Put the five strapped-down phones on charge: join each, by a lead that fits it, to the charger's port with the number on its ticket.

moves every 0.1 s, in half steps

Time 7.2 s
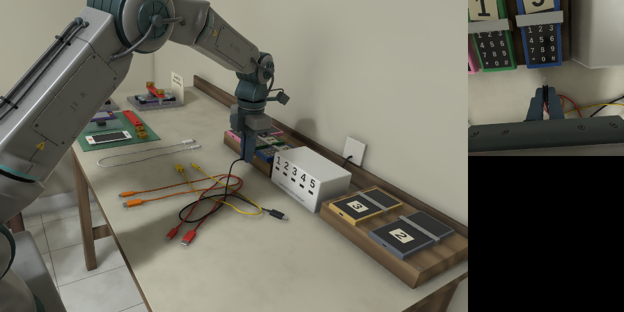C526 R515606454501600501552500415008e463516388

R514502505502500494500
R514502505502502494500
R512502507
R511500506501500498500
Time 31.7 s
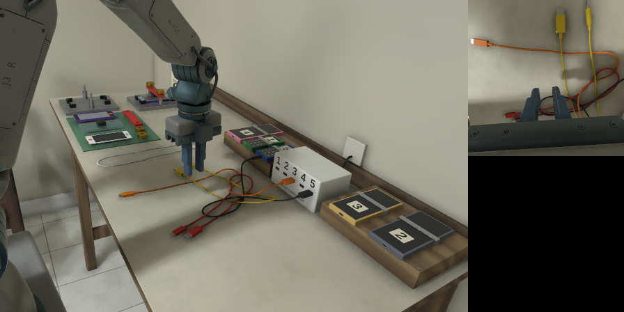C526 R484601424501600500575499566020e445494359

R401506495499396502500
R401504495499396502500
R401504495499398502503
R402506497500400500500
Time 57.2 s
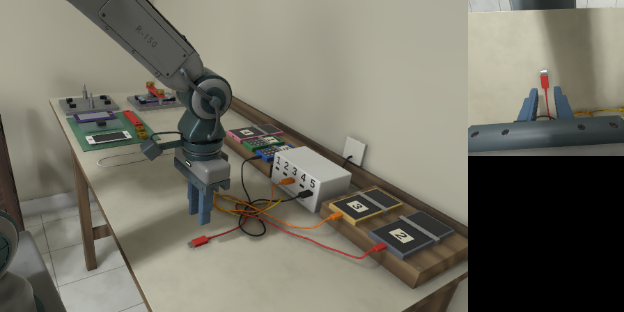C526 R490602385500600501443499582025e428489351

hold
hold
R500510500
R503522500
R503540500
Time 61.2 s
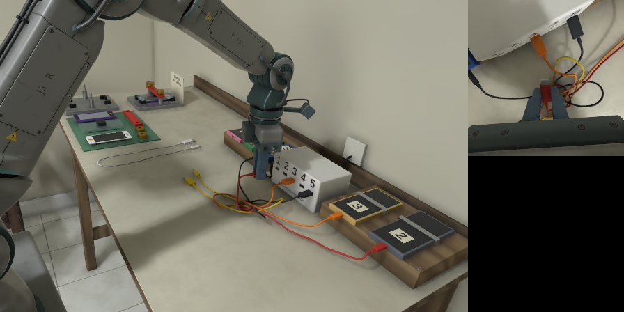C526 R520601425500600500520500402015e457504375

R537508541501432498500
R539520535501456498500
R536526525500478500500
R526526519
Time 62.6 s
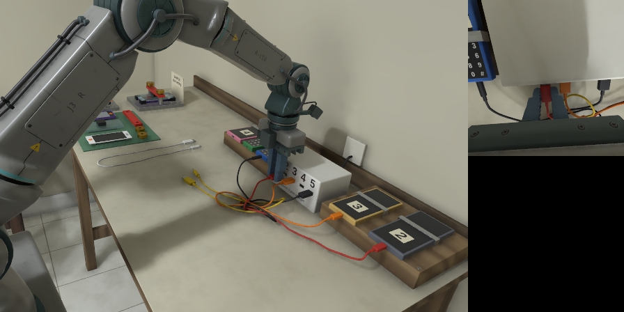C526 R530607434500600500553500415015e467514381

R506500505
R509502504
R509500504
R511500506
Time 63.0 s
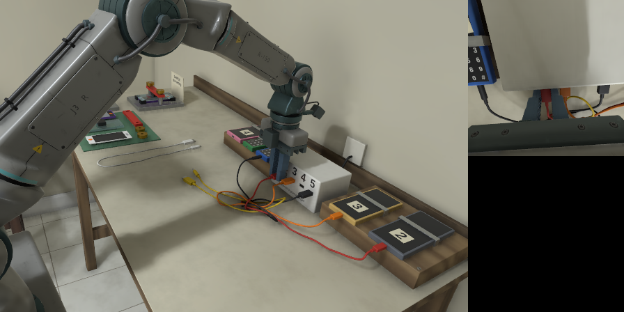C526 R532607435499600499553500415015e469516382

R514500508
R516500509
R517500510
R520502513
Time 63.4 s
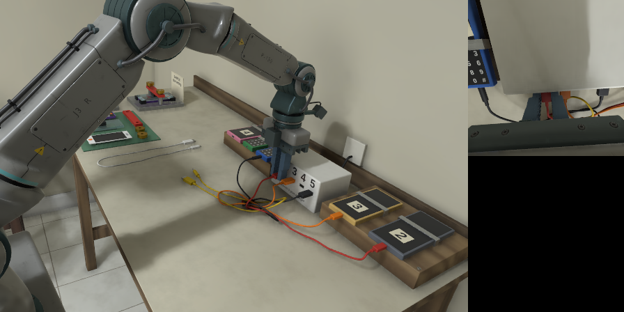C526 R532607435497600498553500415015e470518383

R524502515
R500502500501500498500
R497502498
hold
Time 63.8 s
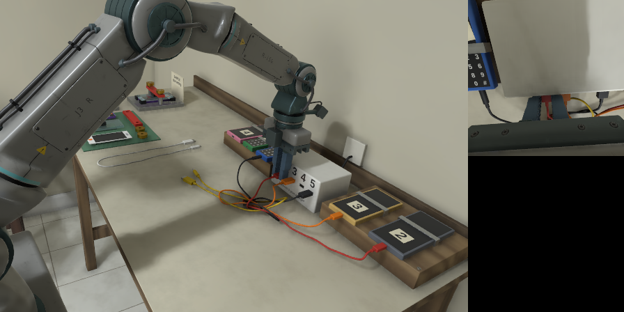C526 R533607436499600499553500415015e470517383

hold
hold
hold
R498500499501500498500
hold
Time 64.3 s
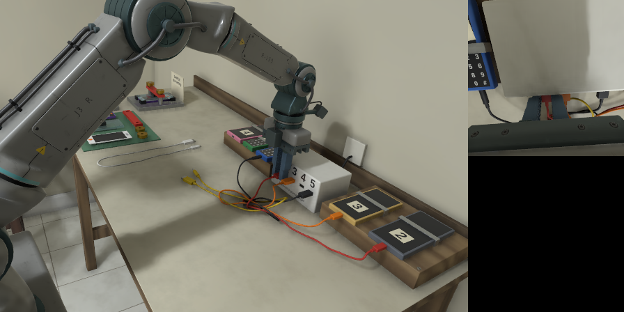C526 R533607436499600500553500415015e470517383

hold
R500500500500500500500
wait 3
R500500500500500500510
R498500499500500500505
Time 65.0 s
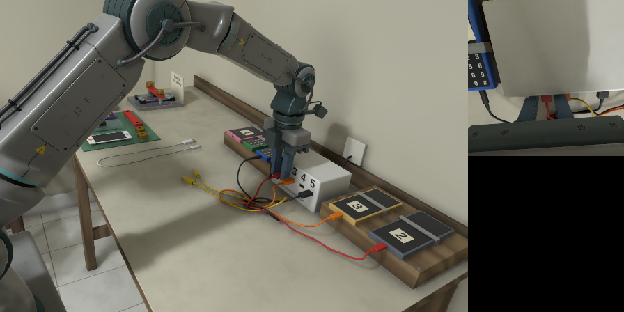C526 R533607436499600500553500415024e470517383

R498498499
R494492495
R488482493500498500500
R473470490500490500500
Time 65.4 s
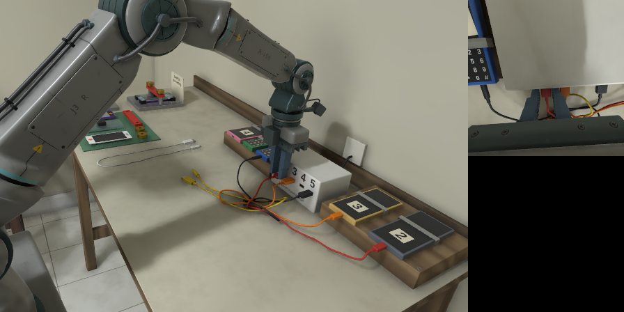C526 R532605435499600500554500416020e469516382

R460462490500478500500
R441468495498456499500
R428484503498432499500
R416498509498414499500
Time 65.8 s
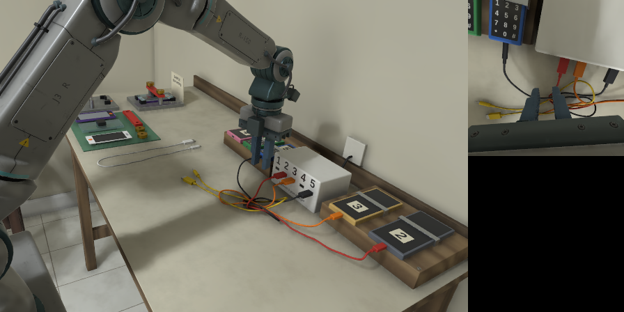C526 R519600435500600500580500440020e462508377

R412504511498406499503
R410506513498402499500
R409508514498400499500
R410508513499400502500
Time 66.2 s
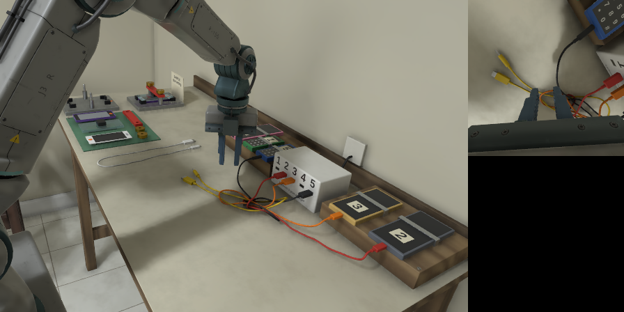C526 R501601437501600500600499505023e455503373

R409508514499400502500
R415506513500404500500
R419506514498410499503
R436504509500428500500
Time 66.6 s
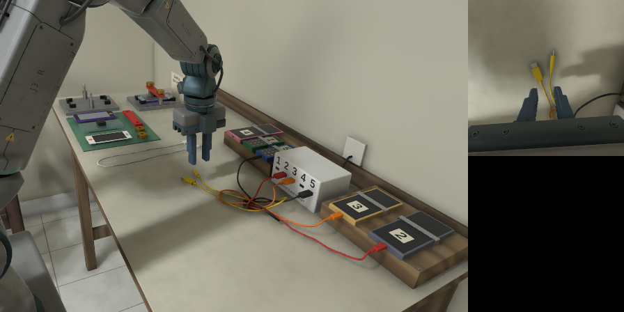C526 R484602440501600500576499565026e451500370

R455504506500450500500
R478502503500474500500
hold
hold
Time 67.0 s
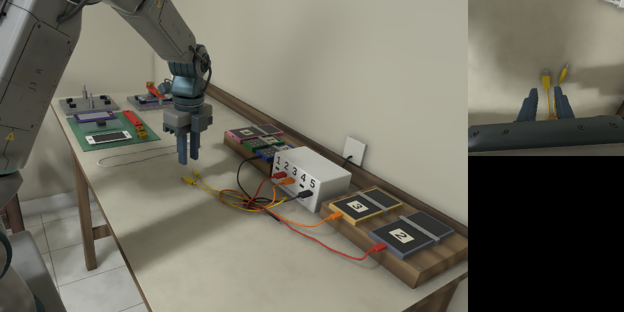C526 R479603441501600500564499577026e450499369

hold
hold
R501510498
R501522498499500502500
R504540498
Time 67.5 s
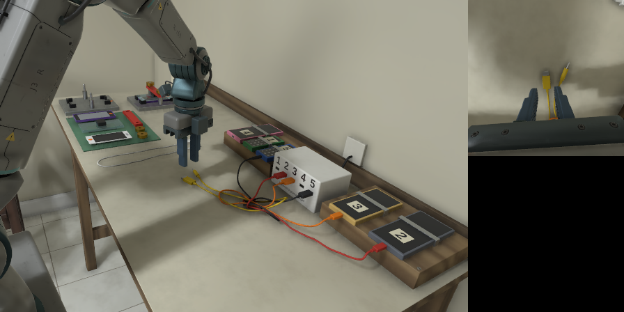C526 R479604440501600500564500577026e451500370

R506552499499500502497
R504554498
R502546497502500501500
R501532498
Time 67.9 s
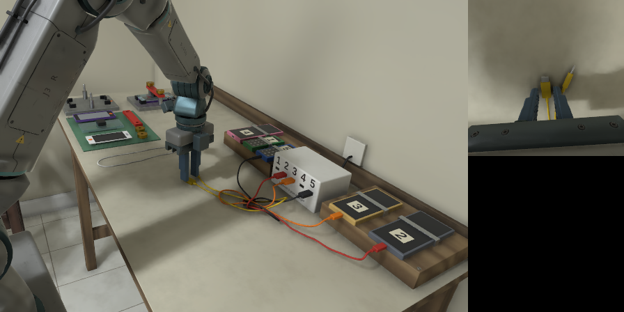C526 R480615440500600500564500577023e455503374

R501518498
R500508500
hold
R500502500500500500477
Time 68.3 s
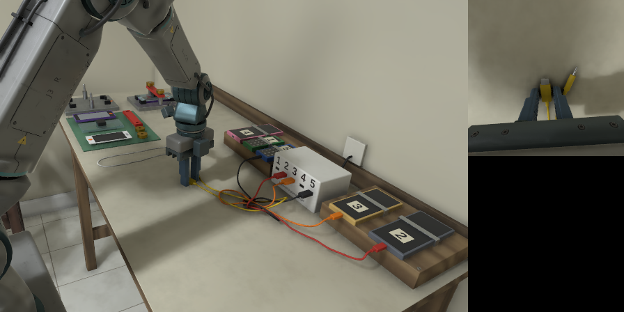C526 R480617440500600500564500577023e455504374

hold
hold
hold
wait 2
R502490501
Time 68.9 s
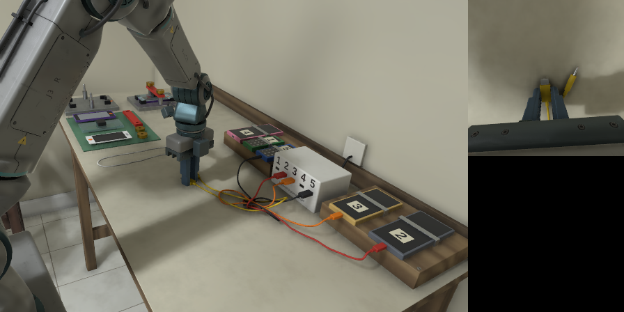C526 R480617440499600500564500577015e455504374

R502478501
R503458500500504500500
R508448499500512500500
R524448498500534500500
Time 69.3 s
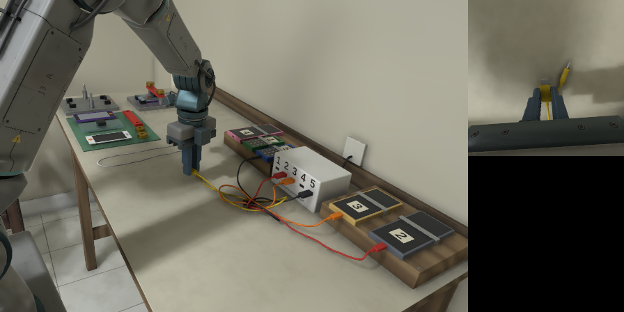C526 R481608440500600500568500573015e453501372

R539462495500556500500
R556476495500578500500
R566486492502592501500
R570490493502598501500
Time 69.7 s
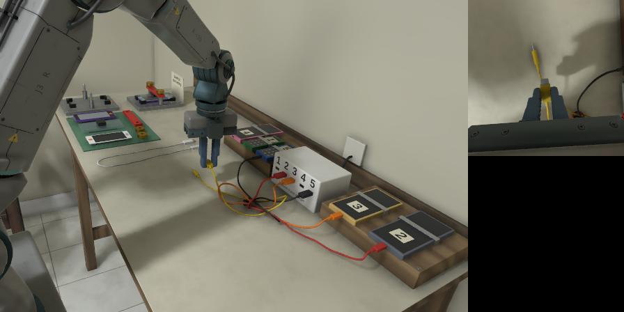C526 R493604439500600500597500525015e453501372

R572492491500598500500
R570492493500598500500
R570490493500600500500
R570490493502600501500
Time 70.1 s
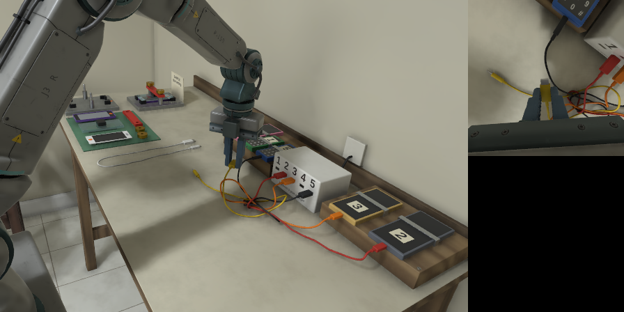C526 R507602437500600500590500457015e456504375

R569492495503596500500
R567500498501582498500
R560508503500564500500
R550522513500538500500
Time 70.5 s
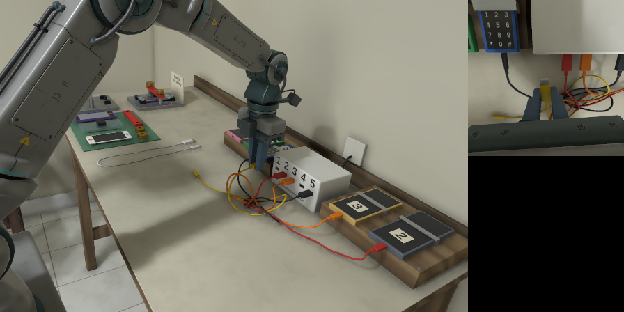C526 R520603437500600500556500417015e460509380

R541528516500518500500
R529524514
R518516509
R509508504
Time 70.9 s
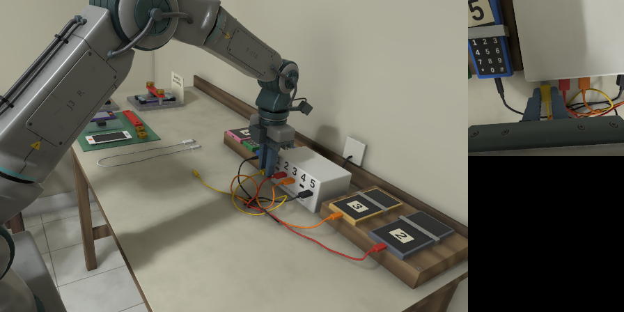C526 R526607440500600500552500415015e465514384

hold
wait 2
R500498500
R503498502500502500500
R505496504
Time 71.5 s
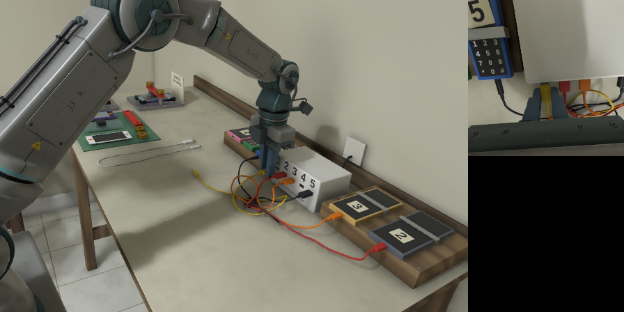C526 R526607440500600500552500415015e465515384

R505498504500502500500
R505498504
R506500505
R508500506
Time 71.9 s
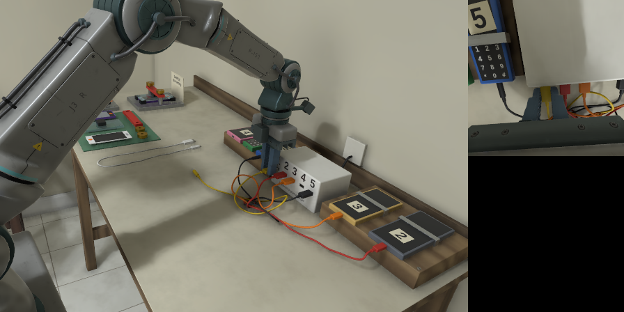C526 R527607441500600500551500414015e466516385

R511500506
R512498507
R514498508
R516498509
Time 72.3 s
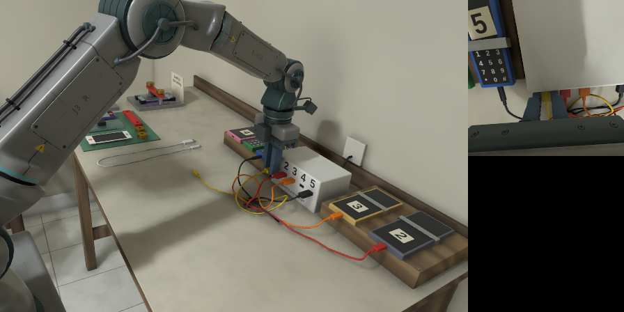C526 R528607442499600499551500414015e468518386

R517500510
R519500512
R519500512
R524500515
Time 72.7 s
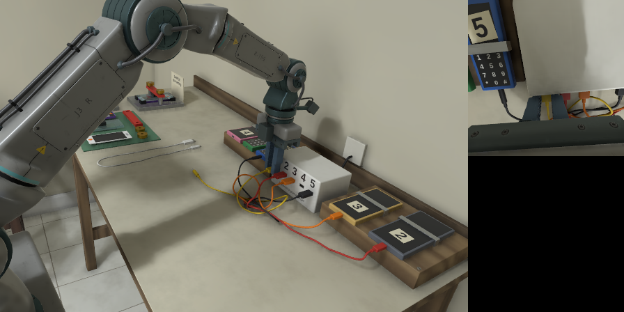C526 R529607442498600499552500414015e469520387

R503502502502500497500
hold
hold
R503500502
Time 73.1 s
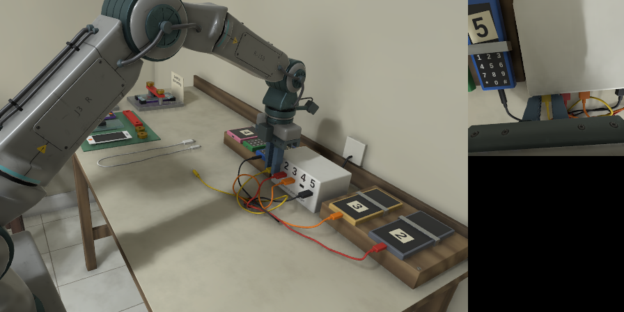C526 R529607442499600499552500414015e468519386

hold
hold
R502500501502502497500
R498500499
hold
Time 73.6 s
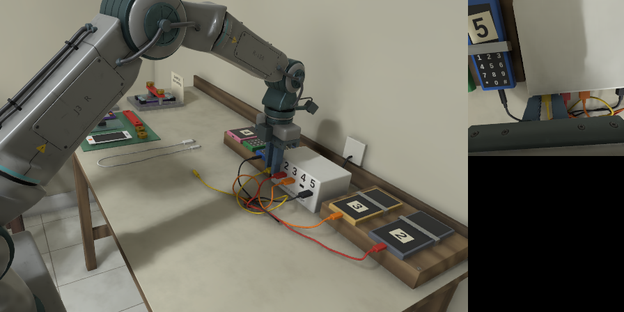C526 R529607442500600500551500414015e468518386

hold
R497498498500500500510
R497498498500500500505
hold
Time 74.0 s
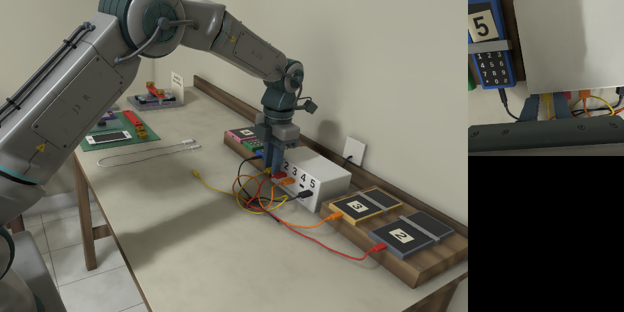C526 R529607442500600500551500414020e467517386

R495490496
R489480494500498500500
R473466492500490500500
R458462493500476500500
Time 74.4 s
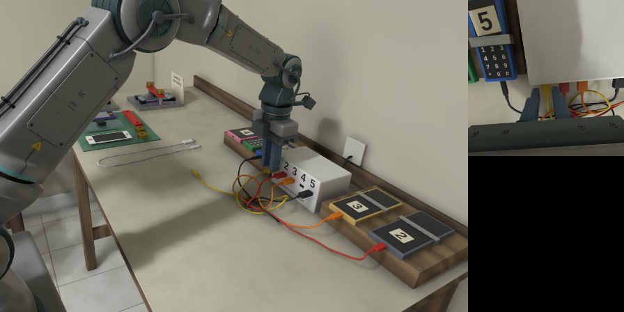C526 R527603441500600501553500415020e465514384

R434472501500452500500
R420486510497430500500
R411500518497414500500
R408506523498406499500
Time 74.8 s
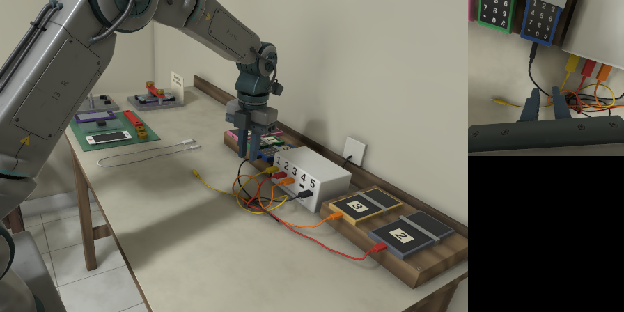C526 R512599443500600500584500446020e458508380

R406510522498402499500
R405510523498402499500
R410508523499406502500
R416508519499414502500
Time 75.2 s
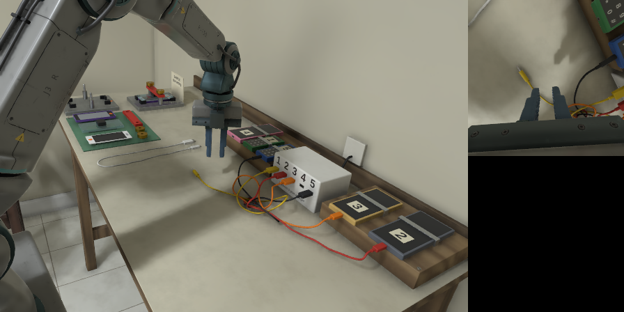C526 R492601447500600500599500512020e453504377

R436506515500434500500
R457504510500456500500
R481502506500478500500
hold
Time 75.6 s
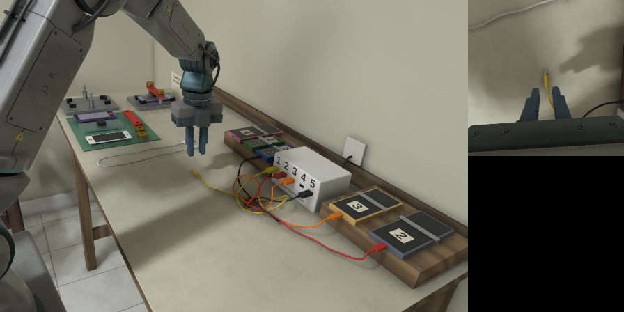C526 R483602450500600500590500544020e452503377

hold
hold
R501510498
R501522498500500500497
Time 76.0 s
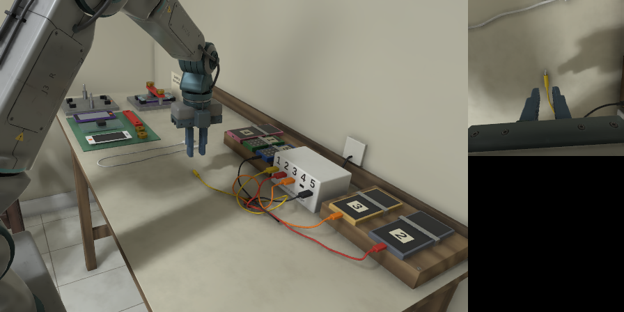C526 R483603450500600500589500545020e452503377

R502540497
R502554497
R502556497
R503548500500498500500
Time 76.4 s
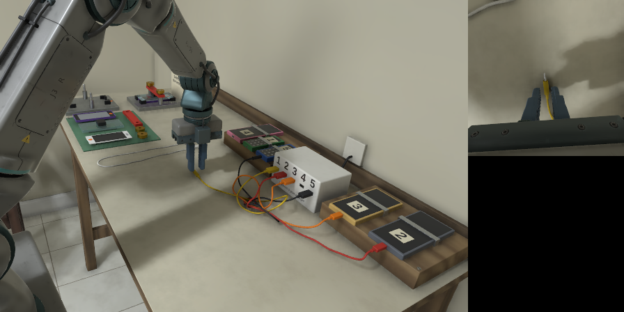C526 R483614449500600500589500545017e454506380

R501532498
R500518500
R500506500
hold
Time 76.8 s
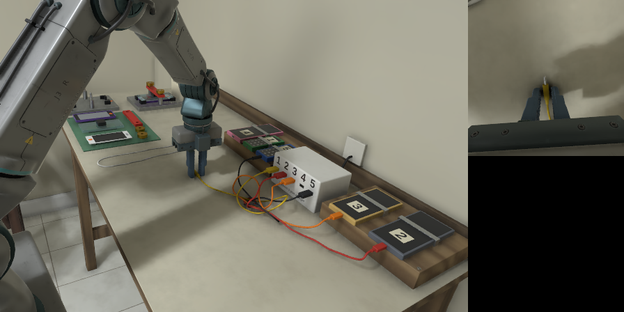C526 R483617449500600500589500546017e456507381

R500500500500500500483
hold
hold
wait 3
R500490500
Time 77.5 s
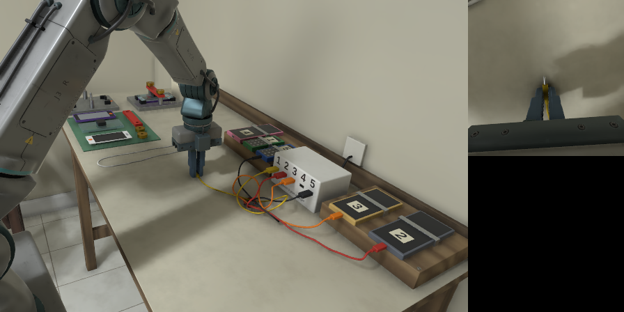C526 R483617449500600500589500546008e456507381

R500480500500502500500
R503462502500508500500
R506452505500516500500
R515454514500536500500
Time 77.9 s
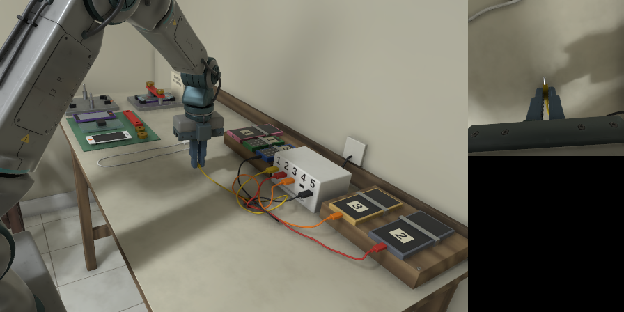C526 R484609450501600500592499539008e454506380

R522464521502558501500
R531476528500578503500
R537482531502590501500
R539484535500596500500
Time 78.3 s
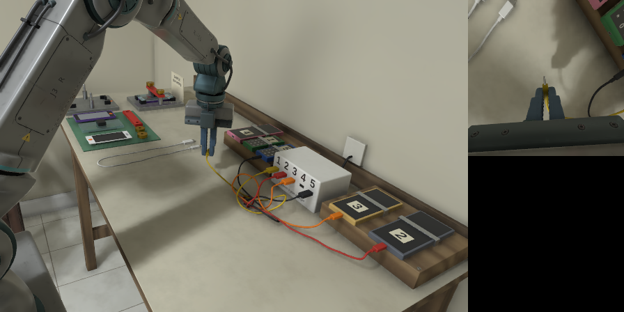C526 R491604456500600500599500484008e453507384

R539486535500596500500
R539486535502596501500
R539488532503592500500
R537496531503576500500
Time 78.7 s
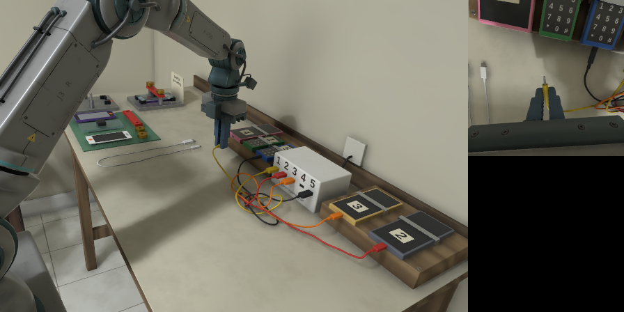C526 R499602462500600500569500427008e454512391

R537506531501556498500
R538518526500534500500
R534524521500516500500
R525524514
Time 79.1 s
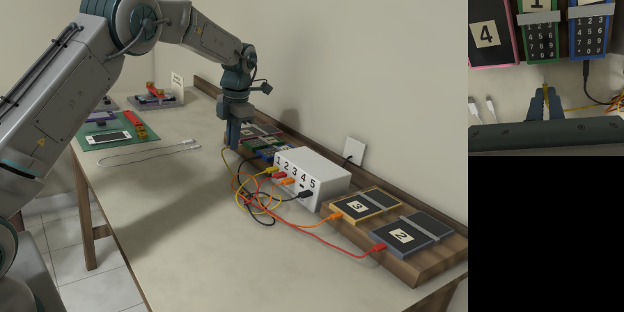C526 R506605467500600500552500414008e457520397

R516516509
R508506506
R503502502
hold
hold
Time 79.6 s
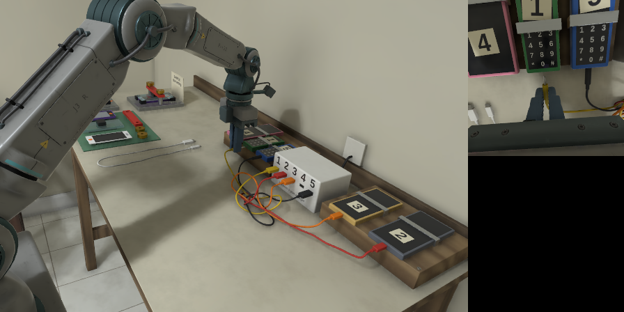C526 R507607468501600500552500415008e458522399

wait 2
R502500501
R506500502
R506500502
R506500502
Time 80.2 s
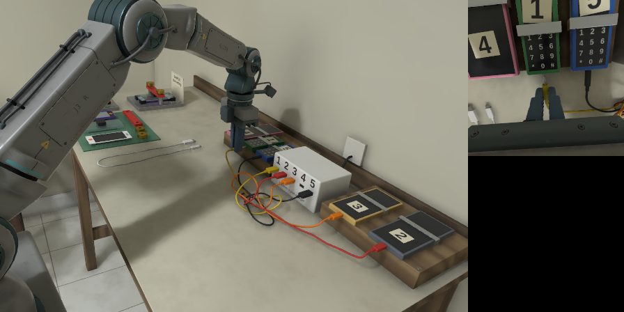C526 R508607469501600500552500415008e459523399

R506500505
R508500506
R511500506
R511500506
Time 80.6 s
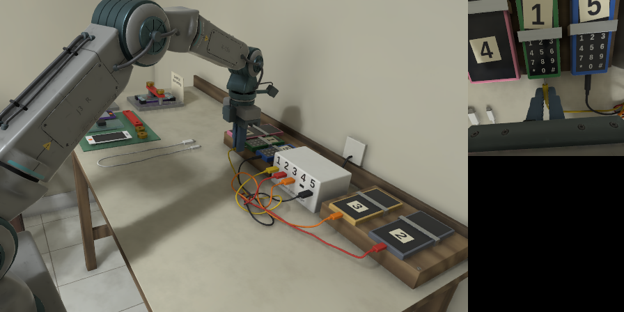C526 R510607470500600500552500415008e460524400

R512498507
R512498507
R514500508
R516500509
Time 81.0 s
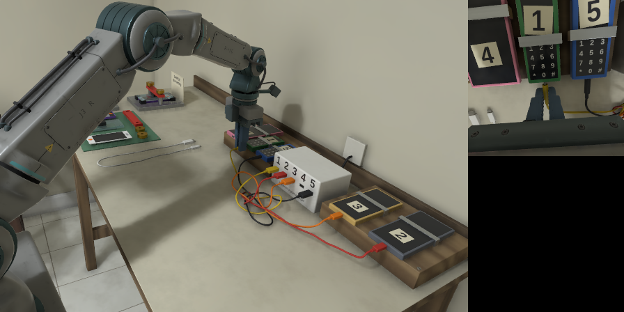C526 R511607470500600499552500415008e461527401

R517500510
R519500512
R519500512
R522500514
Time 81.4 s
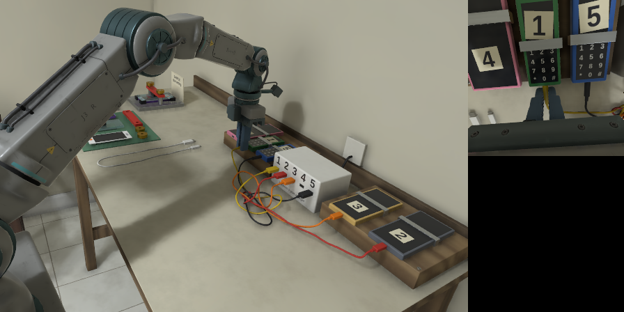C526 R512607471499600499552499415008e462529402

R502502501501500498500
R502500501
R500500500502500497500
hold
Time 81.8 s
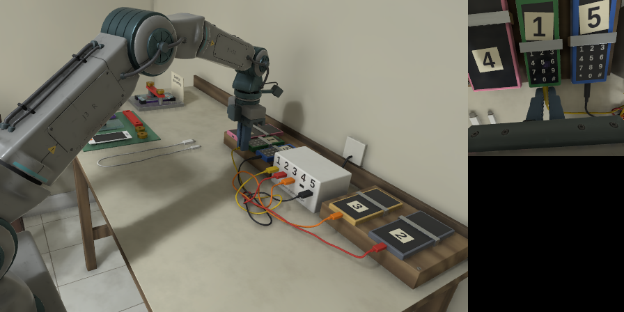C526 R512607471499600499552500415008e462528402

hold
hold
R500498500502500497500
R498498499
hold
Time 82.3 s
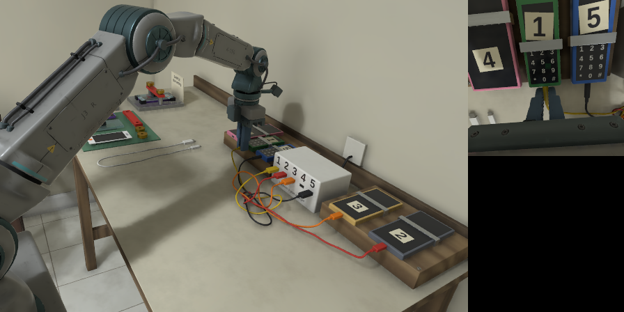C526 R512607471500600500552500415008e462527401

R498498499
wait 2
R498498499500502500510
R498498499500502500505
hold
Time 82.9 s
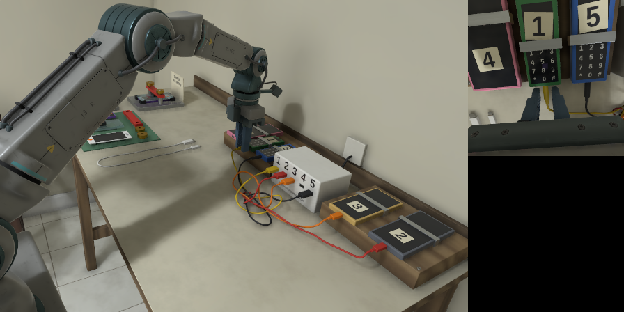C526 R512607471500600500552500414013e461527401

hold
R497494498
R490482493
R475470496500498500500
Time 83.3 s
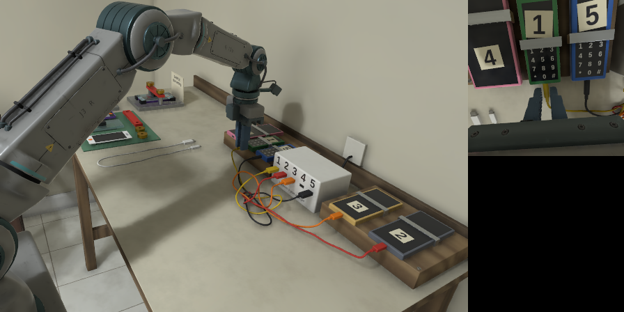C526 R511605471501600500552500414013e461526400

R455462503
R430470523500496500500
R408486546500496500500
R397504567500494500505
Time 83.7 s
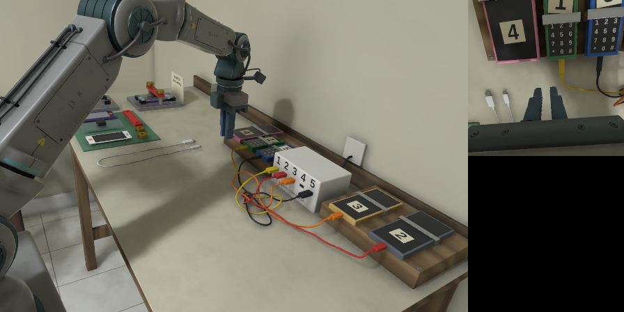C526 R498600475501600500554500416013e454521400

R393512575500494500500
R407512563500494500506
R432508547
R462504527502498501500
